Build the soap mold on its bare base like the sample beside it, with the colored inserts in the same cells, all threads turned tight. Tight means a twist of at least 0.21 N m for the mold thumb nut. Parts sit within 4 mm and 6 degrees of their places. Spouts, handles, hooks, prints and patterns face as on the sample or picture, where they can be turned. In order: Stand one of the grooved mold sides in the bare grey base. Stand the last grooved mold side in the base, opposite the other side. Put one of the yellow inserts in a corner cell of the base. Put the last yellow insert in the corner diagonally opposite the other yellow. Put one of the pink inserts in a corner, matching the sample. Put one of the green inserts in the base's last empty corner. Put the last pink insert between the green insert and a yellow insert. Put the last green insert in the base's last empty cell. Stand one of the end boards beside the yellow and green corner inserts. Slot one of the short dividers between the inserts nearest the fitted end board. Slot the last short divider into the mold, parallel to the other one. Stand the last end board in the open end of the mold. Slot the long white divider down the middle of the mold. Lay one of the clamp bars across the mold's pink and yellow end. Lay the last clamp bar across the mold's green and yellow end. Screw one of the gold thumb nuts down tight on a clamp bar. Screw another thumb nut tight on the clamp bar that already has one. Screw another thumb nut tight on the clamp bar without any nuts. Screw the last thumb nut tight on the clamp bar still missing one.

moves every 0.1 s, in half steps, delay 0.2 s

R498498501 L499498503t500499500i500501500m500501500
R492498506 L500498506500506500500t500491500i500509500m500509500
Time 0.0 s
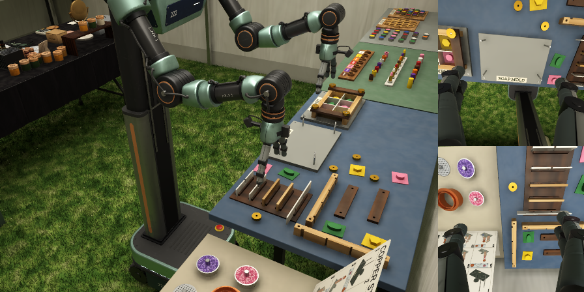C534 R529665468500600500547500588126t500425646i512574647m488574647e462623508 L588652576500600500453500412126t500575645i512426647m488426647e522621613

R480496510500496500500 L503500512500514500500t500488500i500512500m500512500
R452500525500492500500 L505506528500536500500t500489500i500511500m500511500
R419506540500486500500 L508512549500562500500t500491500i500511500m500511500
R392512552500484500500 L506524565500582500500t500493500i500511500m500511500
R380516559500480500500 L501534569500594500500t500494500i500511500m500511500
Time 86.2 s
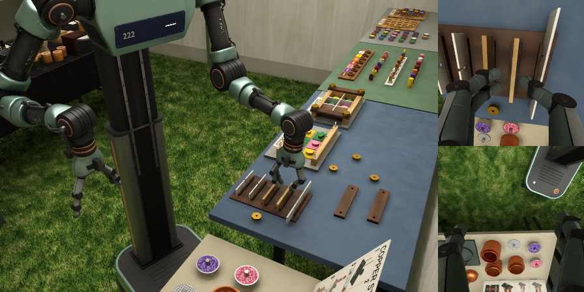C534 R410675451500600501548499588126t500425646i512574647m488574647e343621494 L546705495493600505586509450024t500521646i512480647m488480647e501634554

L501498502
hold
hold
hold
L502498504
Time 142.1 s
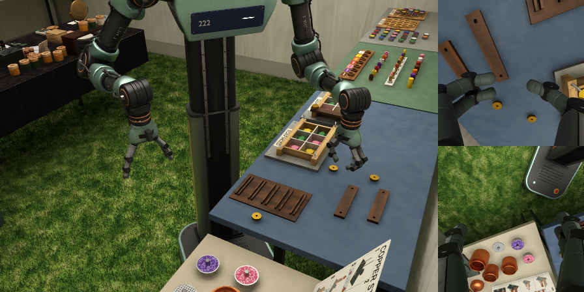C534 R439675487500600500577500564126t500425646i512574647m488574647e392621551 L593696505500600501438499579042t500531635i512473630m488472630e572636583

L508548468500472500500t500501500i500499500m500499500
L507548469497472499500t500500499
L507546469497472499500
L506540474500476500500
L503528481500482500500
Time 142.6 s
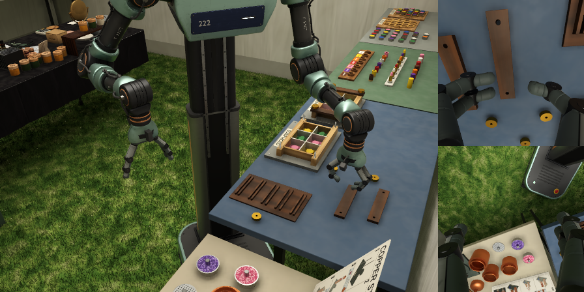C534 R439675487500600500577500564126t500425646i512574647m488574647e392621551 L595709496500600500420500560043t500531630i512471630m488471630e570637571

L502516490
L502506499497496499500
L501500502
hold
hold
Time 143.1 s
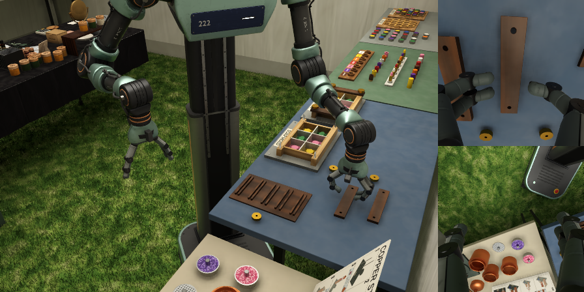C534 R439675487500600500577500564126t500425646i512574647m488574647e392621551 L596715493500600500413500550043t500531629i512471630m488470631e570636565

hold
hold
L501514502
L501528502
L499532503
L498530501t500495500i500504500m500504500
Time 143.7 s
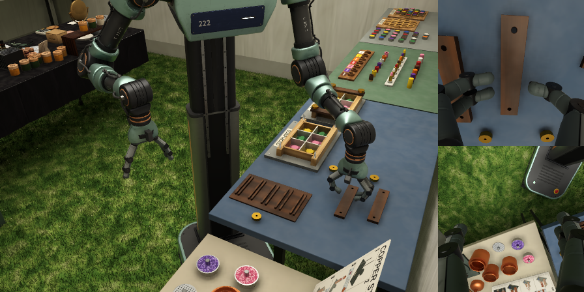C534 R439675487500600500577500564126t500425646i512574647m488574647e392621551 L596718493500600500413500550044t500531629i512471630m488470631e570636564

L498522501t500488500i500511500m500512500
L500514500500500500500t500494498i500503499m500504499
Lt500499500i500502500m500502500
Lt500500499i500503499m500503499
Lt500492497i500510497m500510497
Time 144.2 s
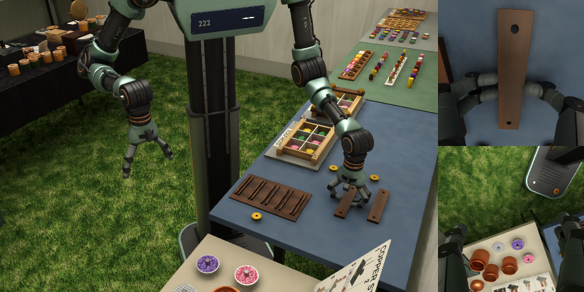C534 R439675487500600500577500564126t500425646i512574647m488574647e392621551 L596723493500600500414500550031t500524629i512476630m488476630e570636562

Lt500484492i500515494m500515494
L499498503t500484491m500514493
L499488503t500482491i500515494m500515494
L500474504500502500500m500515494
L495444513500508500500
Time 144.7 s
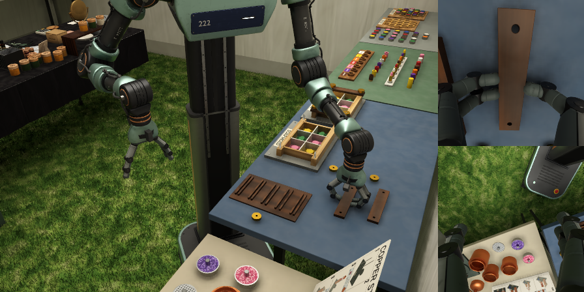C534 R439675487500600500577500564126t500425646i512574647m488574647e392621551 L596723493500600500414500550028t500524629i512479629m488479630e570636562

L486420528500520500500
L470414558500544500500
L454422591500568500500t500484491i500513494m500513494
L441450612500584500500t500484492
L435476618500592500500m500513495
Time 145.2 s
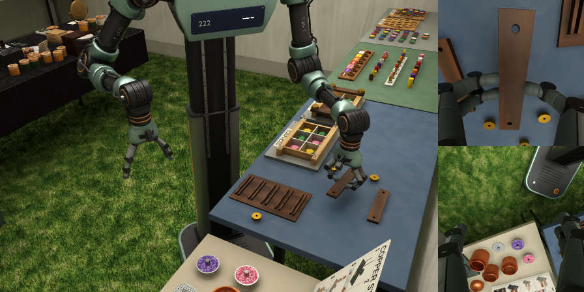C534 R439675486500600500577499564126t500425646i512574647m488574647e392621551 L591707501500600500427500568028t500524629i512479630m488479630e568637573

L434494621503594501500t500485493i500512495m500512495
L436500620503592501500
L437500618500590500500
L439500612500588500500
L446504599501578502500t500486493
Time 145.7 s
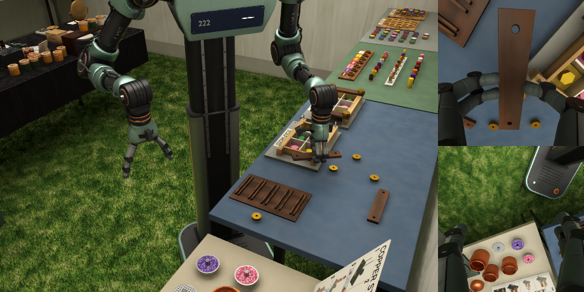C534 R439675487500600500577500564126t500425646i512574647m488574647e392621551 L574702531500600500500500600028t500524629i512479630m488479630e556633604

L460508575501560502500
L478510542500534500500
L491510515
L499506503
hold
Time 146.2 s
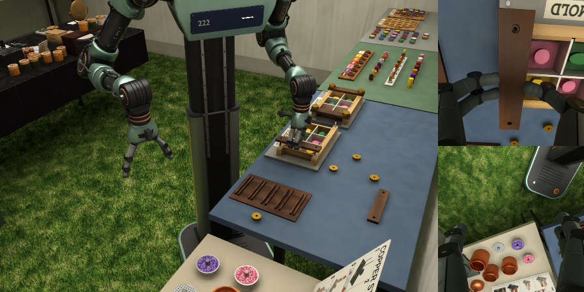C534 R439675487500600500577500564126t500425646i512574647m488574647e393621551 L563703550500600499550501586028t500524629i512479630m488479630e543621623

hold
hold
L500502500502502499500
L499504498504502498500
L499508498
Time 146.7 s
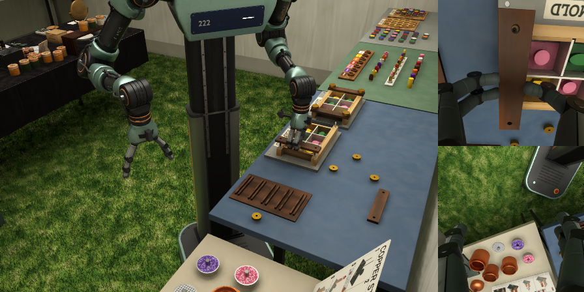C534 R439675487500600500577500564126t500425646i512574647m488574647e393621551 L563704550500600500550500586028t500524629i512479630m488479630e542621623

L500512500
L501516502
L501518502
L500520500
L500522500
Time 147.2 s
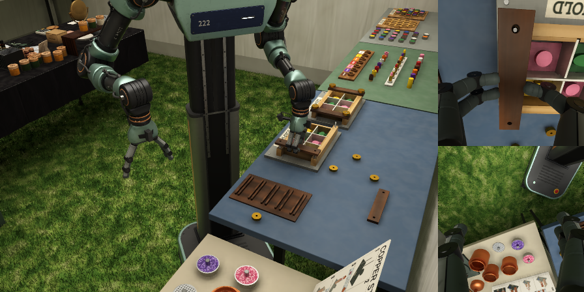C534 R439675487500600500577500564126t500425646i512574647m488574647e392621551 L563707550500600501551499586028t500524629i512479630m488479630e541622621

L500518500
L500510500
L501506502
hold
hold
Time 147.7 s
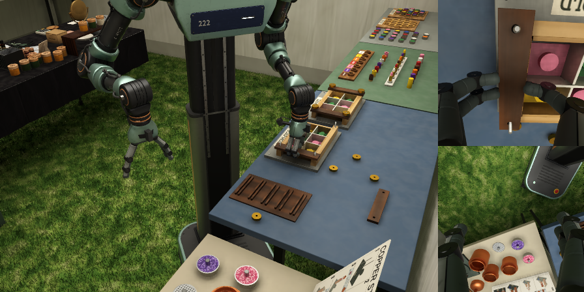C534 R439675487500600500577500564126t500425646i512574647m488574647e392621551 L563712550500600501551499586028t500524629i512479630m488479630e541623619

L502498499t500489495i500509496m500509497
Lt500496498i500503499m500503499
L500496500t500501500i500499500m500499500
L501494502t500502500i500498500m500498500
L501486502t500503500i500497500m500497500
L502474499500498500500t500500499i500501500m500500499
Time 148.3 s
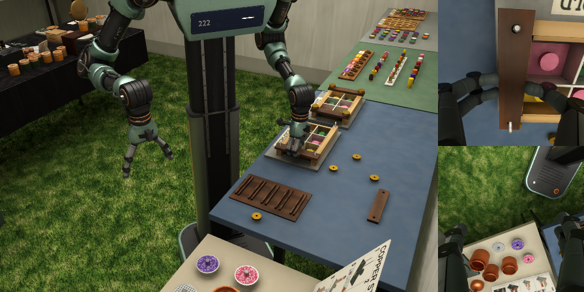C534 R439675487500600500577500564126t500425646i512574647m488574647e392621551 L563711550500600501551499586031t500526629i512478630m488478631e541624619

L508460492500494500500t500504500i500496500m500495500
L519452479500484500500t500504500i500494500m500494500
L543466452500466500500
L567484426500448500500
L583496409500438500500
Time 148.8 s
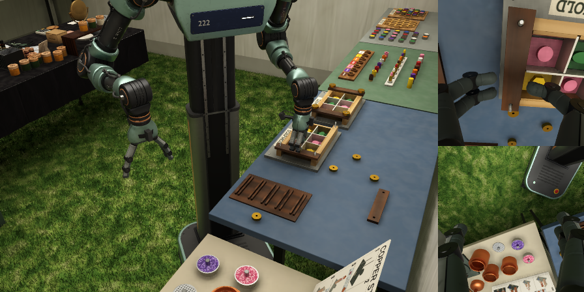C534 R439675487500600500577500564126t500425646i512574647m488574647e393621551 L566703547500600501543499590040t500530629i512473631m488472631e543623620

L587500403500434500500
L588502400500430500500
L585502403500428500500
L585510403497430499500
L587522403497430499500
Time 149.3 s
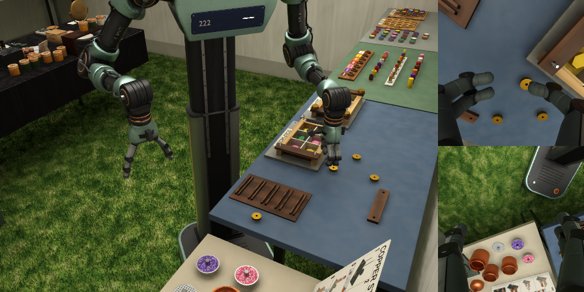C534 R439675487500600500577500564126t500425646i512574647m488574647e392621551 L587703523499600501487498599044t500531629i512470631m488470631e566633601

L587534403499430498500
L582538407499432498500
L578536411499436498500
L571532420499442498500
L550524444499458498500
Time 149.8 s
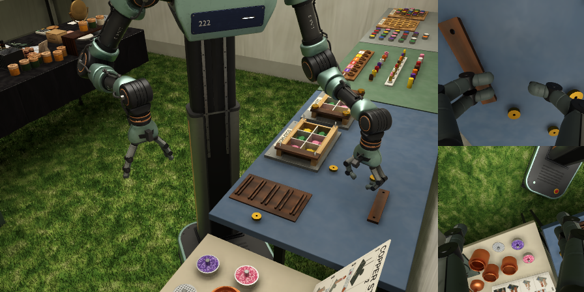C534 R439675487500600500577500564126t500425646i512574647m488574647e392621551 L610710497499600501430499572044t500531629i512470631m488470631e580634572

L530514468497474499500
L511506489497488499500
hold
L499498503
hold
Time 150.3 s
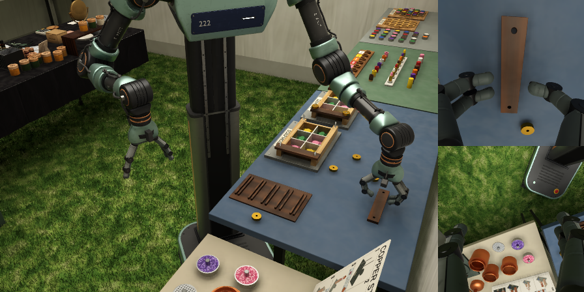C534 R439675487500600500577500564126t500425646i512574647m488574647e392621551 L620715486499600500413499550044t500531629i512470631m488470631e585629553

L500500500
L500512500
L499526503502500499500
L497532503
L499532503t500495500i500502500m500503500
